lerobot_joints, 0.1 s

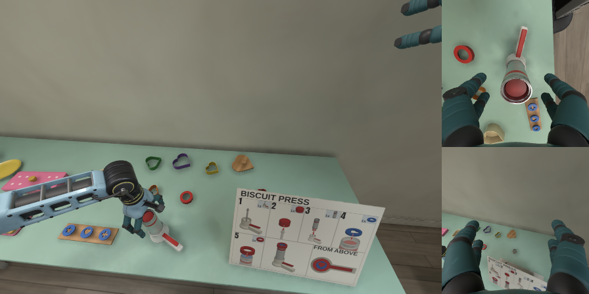R joints 82 74 -13 121 -87 99 -54, 402 -299 683, 83 23 -50, 22 -97 -9, 112, tips 19 -66 131, 19 66 131, -19 66 131, -19 -66 131. L joints 61 67 -84 123 -112 79 -142, 374 243 163, 0 1 -100, -95 33 0, 92, tips 19 54 131, 19 -54 132, -19 -54 131, -19 54 131. Torso joints 828. Base. Head 0 45. Camera 135 0 731, 71 0 -71, 0 -100 0
{"right_j1.pos": 81.9, "right_j2.pos": 73.5, "right_j3.pos": -13.0, "right_j4.pos": 121.5, "right_j5.pos": -86.7, "right_j6.pos": 98.6, "right_j7.pos": -53.9, "right_grip.pos": 100, "right_thumb_x.pos": 18.6, "right_thumb_y.pos": -65.9, "right_thumb_z.pos": 131.2, "right_index_x.pos": 18.6, "right_index_y.pos": 65.7, "right_index_z.pos": 131.2, "right_middle_x.pos": -18.6, "right_middle_y.pos": 65.7, "right_middle_z.pos": 131.2, "right_ring_x.pos": -18.6, "right_ring_y.pos": -65.7, "right_ring_z.pos": 131.2, "left_j1.pos": 60.9, "left_j2.pos": 66.7, "left_j3.pos": -84.2, "left_j4.pos": 122.5, "left_j5.pos": -111.7, "left_j6.pos": 78.8, "left_j7.pos": -141.6, "left_grip.pos": 82, "left_thumb_x.pos": 18.5, "left_thumb_y.pos": 53.7, "left_thumb_z.pos": 131.3, "left_index_x.pos": 18.6, "left_index_y.pos": -54.1, "left_index_z.pos": 131.5, "left_middle_x.pos": -18.6, "left_middle_y.pos": -53.5, "left_middle_z.pos": 131.4, "left_ring_x.pos": -18.6, "left_ring_y.pos": 53.7, "left_ring_z.pos": 131.2, "t1.pos": 828.3, "forward.pos": 0.0, "left.pos": 0.0, "turn_left.pos": 0.0, "pan.pos": -0.1, "tilt.pos": 45.0}

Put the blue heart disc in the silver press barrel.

{"right_j1.pos": 82.0, "right_j2.pos": 73.5, "right_j3.pos": -13.0, "right_j4.pos": 121.5, "right_j5.pos": -86.7, "right_j6.pos": 98.7, "right_j7.pos": -53.8, "right_grip.pos": 100, "right_thumb_x.pos": 18.6, "right_thumb_y.pos": -65.8, "right_thumb_z.pos": 131.2, "right_index_x.pos": 18.6, "right_index_y.pos": 65.7, "right_index_z.pos": 131.2, "right_middle_x.pos": -18.6, "right_middle_y.pos": 65.7, "right_middle_z.pos": 131.2, "right_ring_x.pos": -18.6, "right_ring_y.pos": -65.7, "right_ring_z.pos": 131.2, "left_j1.pos": 62.5, "left_j2.pos": 72.3, "left_j3.pos": -82.1, "left_j4.pos": 125.9, "left_j5.pos": -111.0, "left_j6.pos": 82.3, "left_j7.pos": -133.0, "left_grip.pos": 64, "left_thumb_x.pos": 18.5, "left_thumb_y.pos": 42.5, "left_thumb_z.pos": 127.8, "left_index_x.pos": 18.6, "left_index_y.pos": -43.0, "left_index_z.pos": 129.5, "left_middle_x.pos": -18.6, "left_middle_y.pos": -42.6, "left_middle_z.pos": 128.4, "left_ring_x.pos": -18.6, "left_ring_y.pos": 41.7, "left_ring_z.pos": 127.2, "t1.pos": 828.2, "forward.pos": 0.0, "left.pos": -0.1, "turn_left.pos": 0.0, "pan.pos": -0.2, "tilt.pos": 45.0}
